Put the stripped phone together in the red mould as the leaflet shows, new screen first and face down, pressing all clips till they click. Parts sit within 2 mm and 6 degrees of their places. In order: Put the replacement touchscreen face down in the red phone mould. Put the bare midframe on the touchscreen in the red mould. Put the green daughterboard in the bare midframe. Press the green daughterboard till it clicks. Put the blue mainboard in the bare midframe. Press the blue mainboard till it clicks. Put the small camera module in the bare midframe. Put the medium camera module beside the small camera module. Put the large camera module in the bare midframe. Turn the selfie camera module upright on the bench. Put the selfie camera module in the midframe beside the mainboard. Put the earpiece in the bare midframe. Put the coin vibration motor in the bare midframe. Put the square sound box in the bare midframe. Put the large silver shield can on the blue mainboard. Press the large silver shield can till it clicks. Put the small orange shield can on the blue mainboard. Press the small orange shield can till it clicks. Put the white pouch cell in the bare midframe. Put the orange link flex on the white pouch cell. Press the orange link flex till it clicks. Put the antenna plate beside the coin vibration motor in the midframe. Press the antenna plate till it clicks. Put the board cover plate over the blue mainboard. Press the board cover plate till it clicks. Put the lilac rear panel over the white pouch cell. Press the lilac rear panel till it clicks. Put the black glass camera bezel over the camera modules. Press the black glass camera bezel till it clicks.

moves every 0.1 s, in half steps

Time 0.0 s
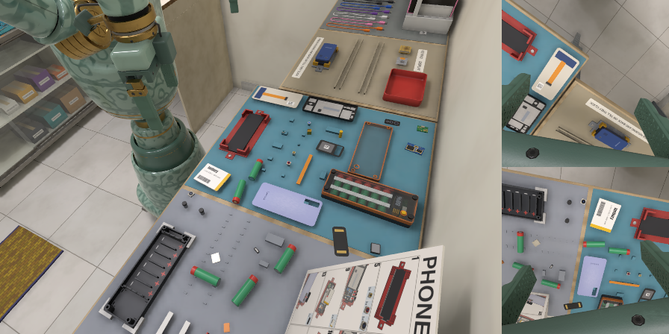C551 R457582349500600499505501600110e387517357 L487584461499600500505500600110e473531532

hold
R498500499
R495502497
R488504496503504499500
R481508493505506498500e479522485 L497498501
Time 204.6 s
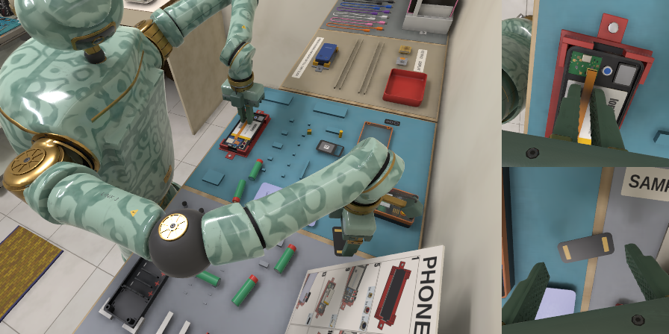C551 R540644312500600500490500401080e472593288 L488650412500600499590500456012e488578482

L496490491
L489484481
L485488472
L484496469502502501500
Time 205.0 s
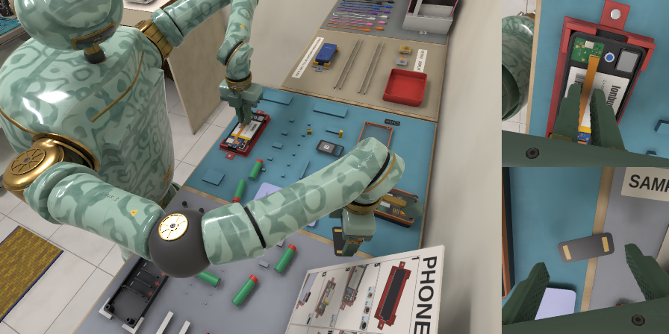C551 R540644312500600500490500401080e472593288 L486648409500600499590500456012e490576479

L490500479
L495500493500500500500
hold
L497498501500500500488
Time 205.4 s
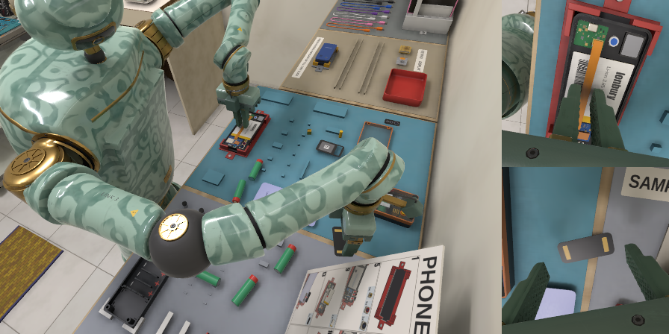C551 R540644312500600500490500401080e472593288 L485649406500600500590500456012e491575475

L498498499500500500500
hold
hold
L499500502
L500506500
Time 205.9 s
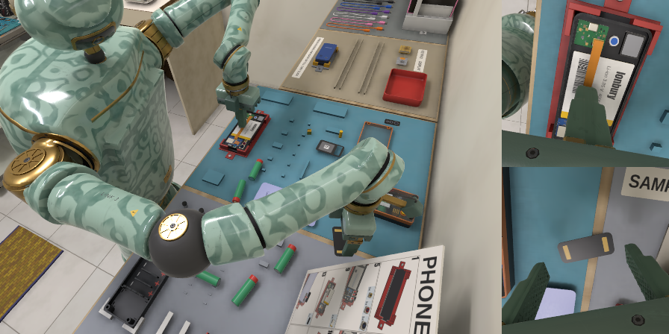C551 R540644312500600500490500401080e472593288 L485648406500600500590500456000e491575475

L500512500
L498512499
L497510501
L497510501
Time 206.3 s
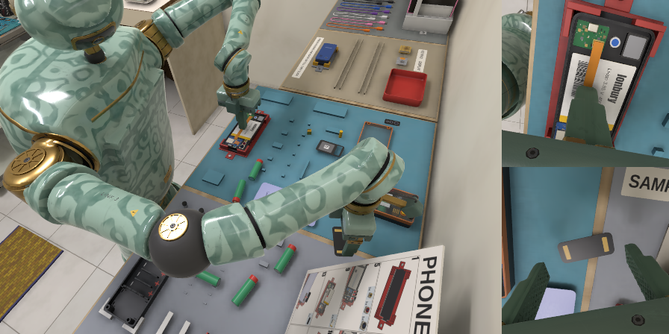C551 R540644312500600500490500401080e472593288 L485650406500600500590500456000e492576475

L497514501
L497514501
hold
hold
R496512500500500500460 L497500501
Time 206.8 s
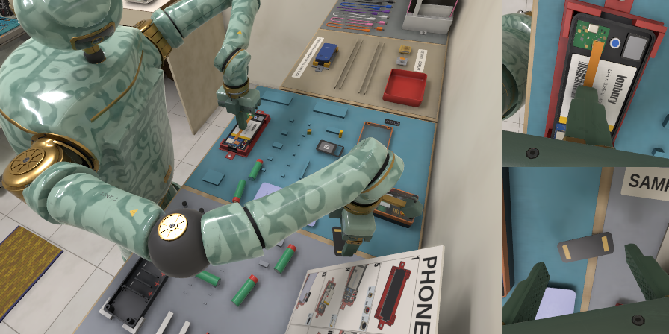C551 R540644312500600500490500401080e472593288 L485651406500600500590500456000e492577475

R494522499500500500460 L497484501
R494518499500500500465 L498472499
L498468499
L500480500
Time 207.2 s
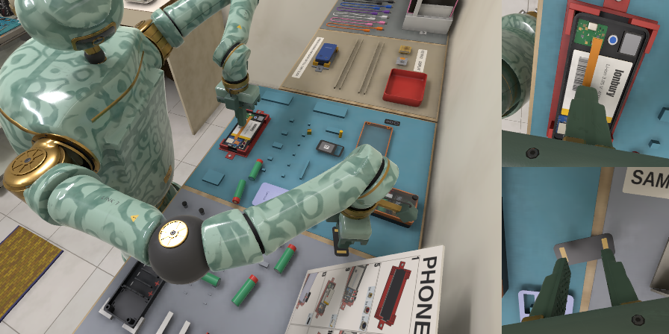C551 R539648312500600500490500401034e472595287 L485646406500600500590500456000e490574475

hold
hold
hold
L497498501
R500502500
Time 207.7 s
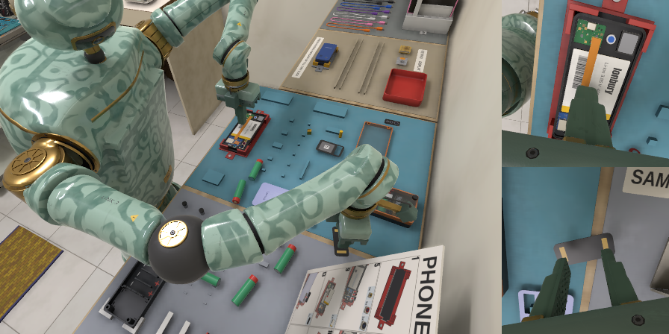C551 R539648312500600500490500401034e472595287 L485645406500600500590500456000e490573476

R500508500
R497510501
R497510501
R500510500
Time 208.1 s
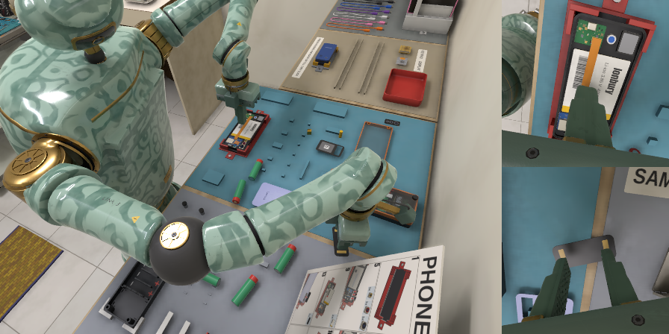C551 R539649312500600500490500401034e472596286 L485645406500600500590500456000e490573476

R500510500
R499510502
R497510501
R498510499
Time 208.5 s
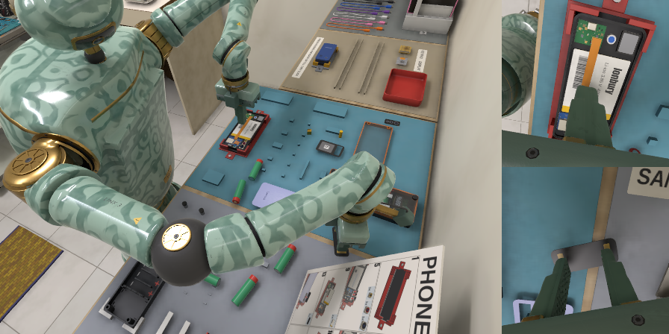C551 R539652312500600500490500401034e472598287 L485645406500600500590500456000e490573476

R498510499
R500508500
R500508500
R499510502
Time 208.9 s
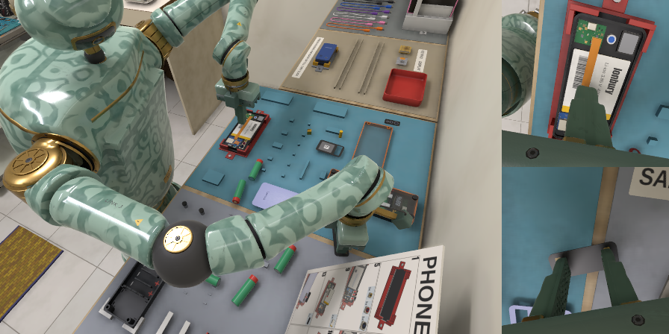C551 R539654312500600500490500401034e472599287 L485645406500600500590500456000e490573476

R500498500
hold
hold
R497500501
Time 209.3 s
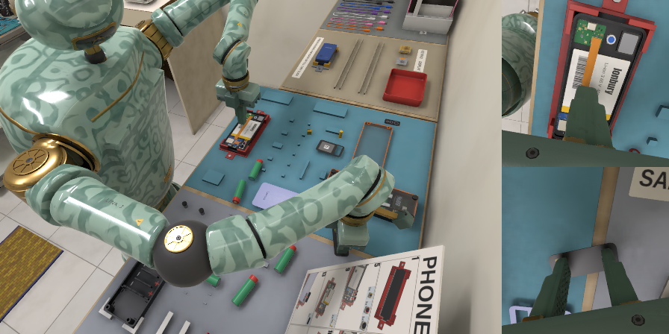C551 R539654312500600500490500401034e472599287 L485645406499600500590500456000e490573476

hold
hold
hold
R497502501
R497506501
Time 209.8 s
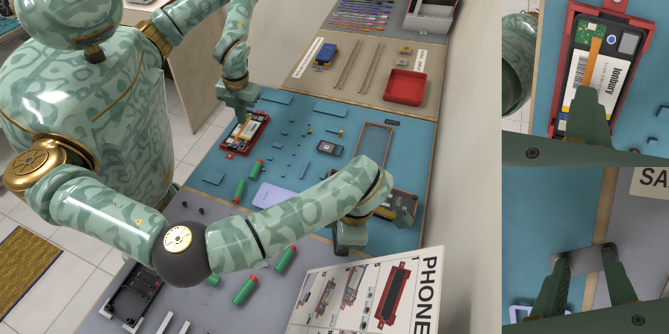C551 R539654312500600500490500401034e472599287 L485645406500600500590500456000e490573476

R498508499
R500510500
hold
hold
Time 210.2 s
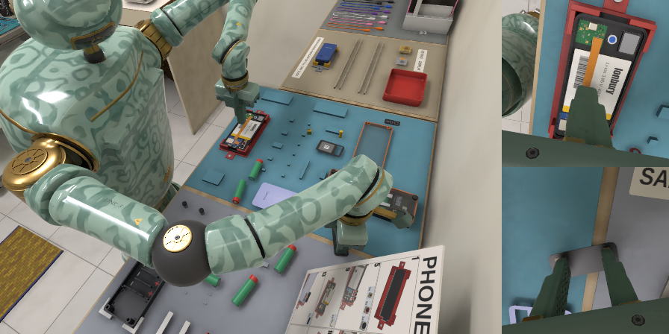C551 R539654312500600500490500401034e472599287 L484645406500600500590500456000e490573476

R496510498500510500500
R495508497500522500500
R493508496502530501500
R491508495502534501500
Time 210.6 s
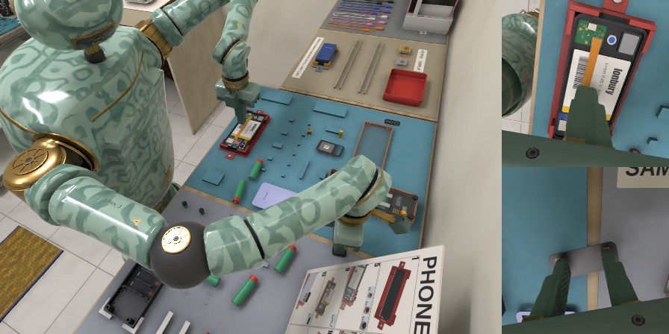C551 R539654311500600499474499403034e471598286 L485645406500600500590500456000e490573476

R491508495502534501500
R492508494502532501500
R493508496502524501500
hold
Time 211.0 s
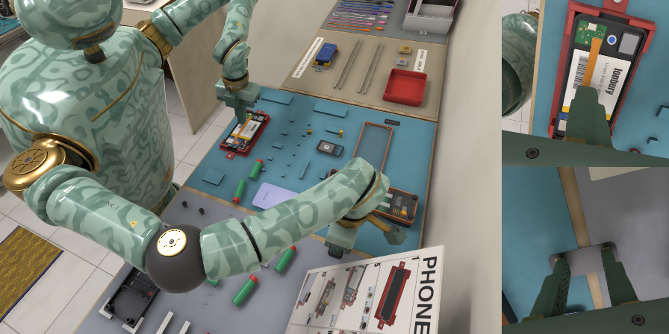C551 R538654310501600500456500410034e470598284 L485645406500600500590500456000e490573476

hold
R496504498
R496484498
R496460500500504500500
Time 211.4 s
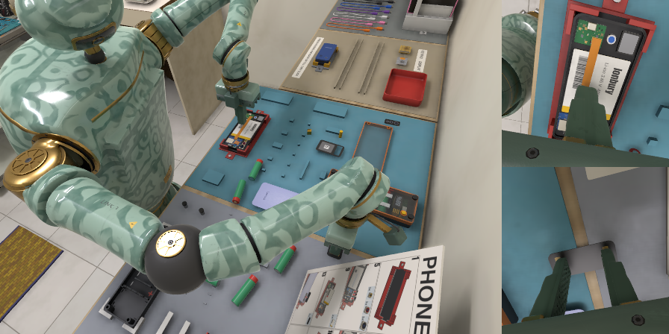C551 R537653310500600500456500410034e470597284 L485645406500600500590500456000e490573476

R487440503499512497500
R472438506496524495506
R451456509493548492500
R436478512489568490500e464452461
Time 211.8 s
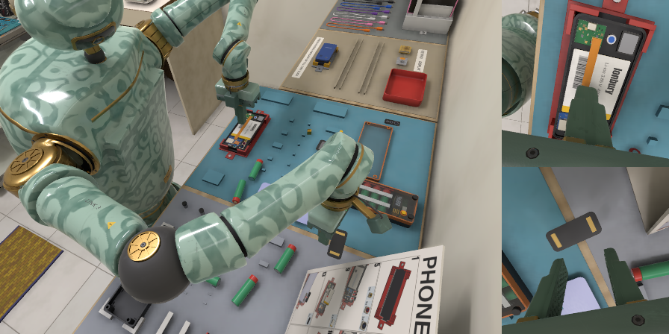C551 R530642312505600495434500425040e466589279 L485645406500600500590500456000e490573476

R438490511487578491500e474448480
R455494509484582492500
R480496503483582494500
R503496499482582495500
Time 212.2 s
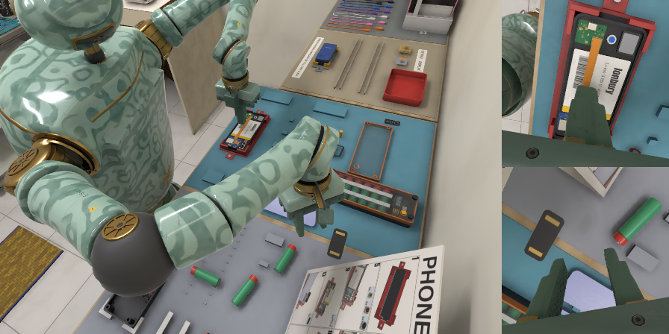C551 R523641313504598481403499474040e464579279 L485645406500600500590500456000e490573476

R527496496480582499500
R544500493481580502500
R558506491483574503500
R561514491485562503500e549548597
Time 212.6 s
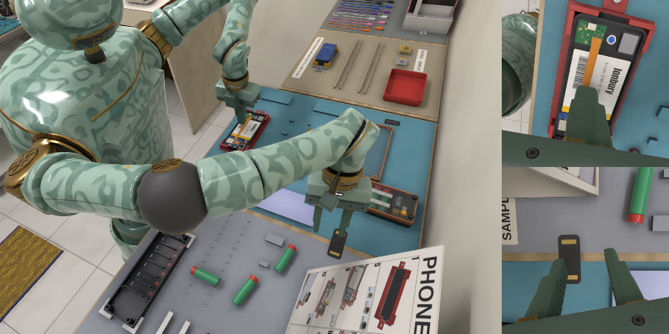C551 R533641311489595469405499530040e473577296 L485645406500600500590500456000e490573476

R541528494490540502500e538560566
R520538497496520500500e520552531
R505526498
R500508500498500499500
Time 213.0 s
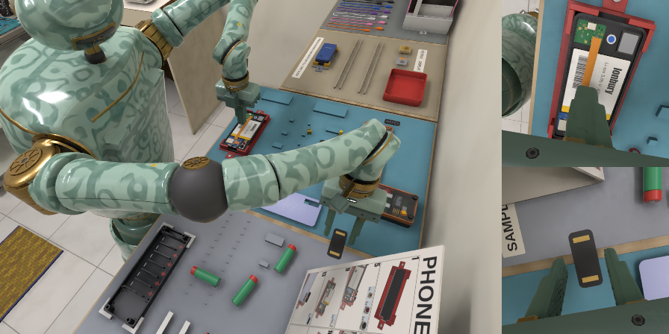C551 R537646310484593468410499543040e478587305 L485645406500600500590500456000e490573476

hold
R498498499500500500500
hold
R498500499500500500496
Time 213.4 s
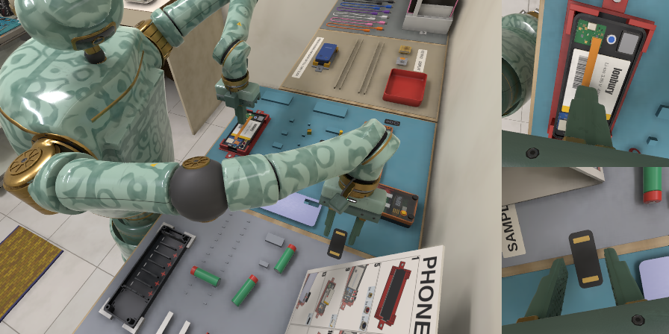C551 R537646310484593468410499543040e478587305 L485645406500600500590500456000e490573476

R498504499
R499508497
R500510496
R498510495
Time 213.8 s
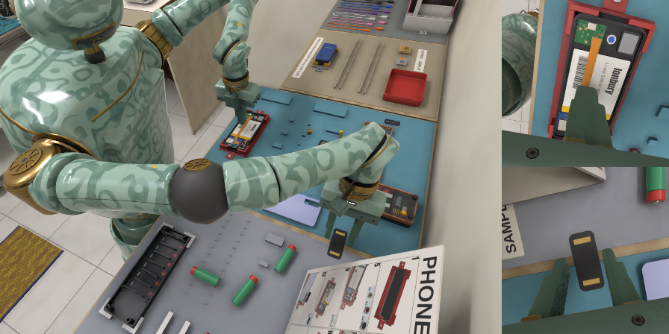C551 R537648310484593468410499543036e478588305 L485645406500600500590500456000e490573476

R497510496
R497510496
R497510496
R498508495
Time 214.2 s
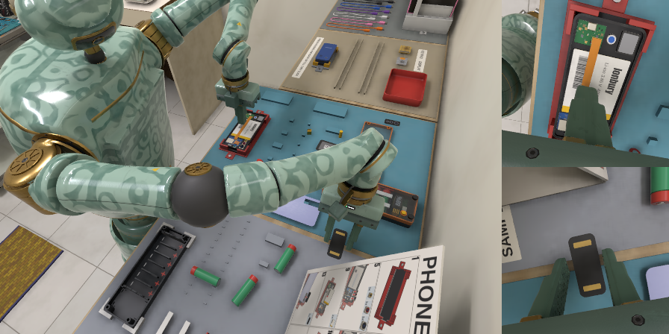C551 R537650309484593468410499543036e478589304 L485645406500600500590500456000e490573476

R498508495
R497508496501500498500
R498510499
R498508499
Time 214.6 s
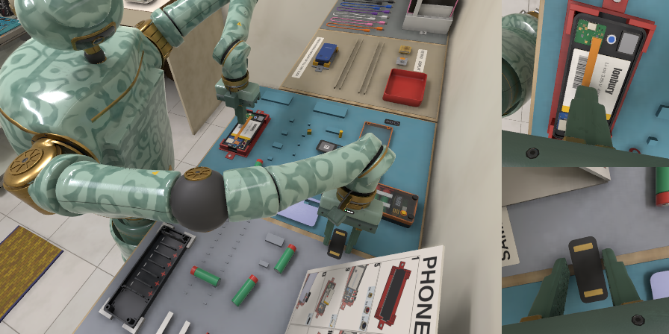C551 R537652308485593468410500543036e478590303 L485645406500600500590500456000e490573476

R500508500
R500508500
hold
R498498499
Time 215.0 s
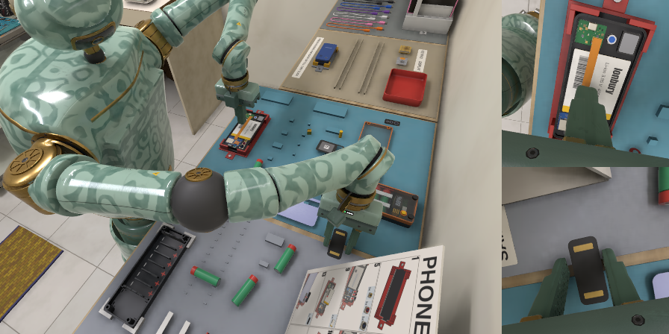C551 R537653308485593468410500543036e478591303 L485645406500600500590500456000e490573476

hold
hold
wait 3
R499500502500500500497
R499500502500500500496
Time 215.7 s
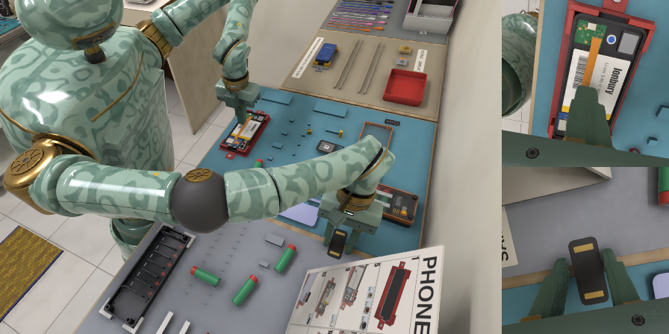C551 R537653308485594468410500543036e478591303 L485645406500600500590500456000e490573476

hold
R500500500500500500497
hold
hold
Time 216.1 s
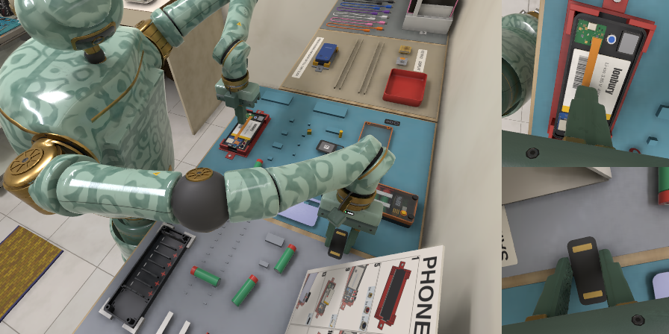C551 R537653308485593468410500543030e478591303 L485645406500600500590500456000e490573476

hold
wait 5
R498476499 L500482500
R496450500 L500464500
R481434502 L497456501
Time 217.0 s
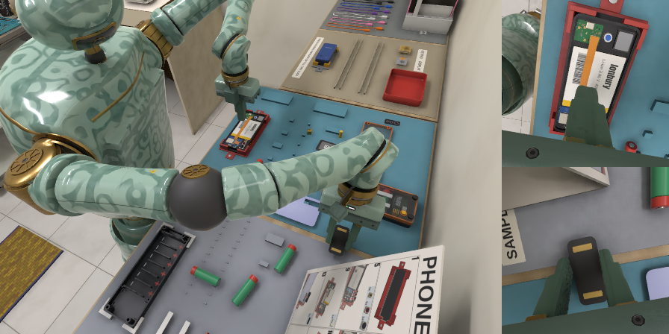C551 R537649308485593468410500543030e478588302 L485642406500600500590500456000e489571476

R464436504 L497462501
R436448506 L500478500
R414464506
R417476505
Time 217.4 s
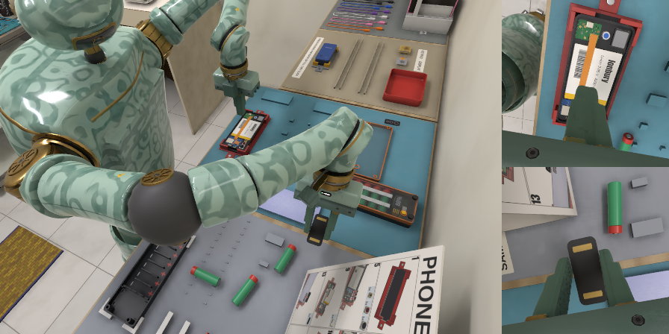C551 R522638310485594468410501543030e471577292 L485637406500600500590500456000e487568477

R437484504499500502500
R467492503
R487496503
hold
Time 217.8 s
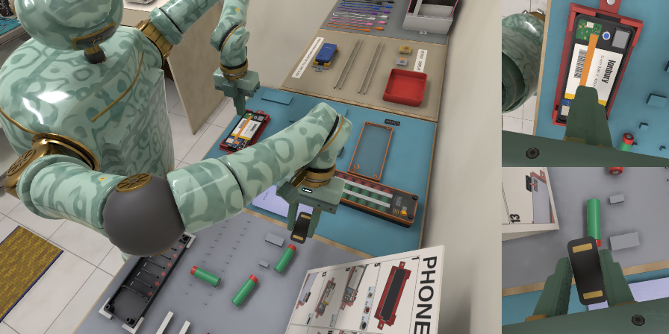C551 R517636310485593467410500543030e467573287 L485637406499600500590500456000e487568477

hold
B500501499
B501509490
B503522473
